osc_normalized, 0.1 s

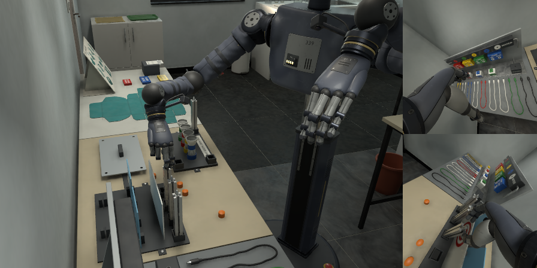R 585 -172 1003, 0 0 -100, 48 88 0, 36, tips 15 22 124, 23 73 126, 6 72 125, -10 41 66, -22 39 59. L 599 329 1325, 0 0 -100, -100 0 0, 96, tips 15 12 123, 21 -106 124, 4 -106 125, -13 -107 122, -28 -104 102. Base. Camera 1203 595 1638, -63 -62 -48, -70 71 1

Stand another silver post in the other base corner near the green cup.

[0.001, 0.001, -0.032, 0.000, 0.000, 0.000, 0.25, 0.000, 0.000, 0.000, 0.000, 0.000, 0.000, 0.000, 0.000, 0.000, 0.000, 0.000, 0.000, 0.000, 0.000, 0.000, 0.000, 0.000, 0.000, 0.000, 0.000, 0.000, -1.00, 0.000, 0.000, 0.000, 0.000, 0.000, 0.000, 0.000, 0.000, 0.000, 0.000, 0.000, 0.000, 0.000, 0.000, 0.000, 0.000, 0.000, 0.000]
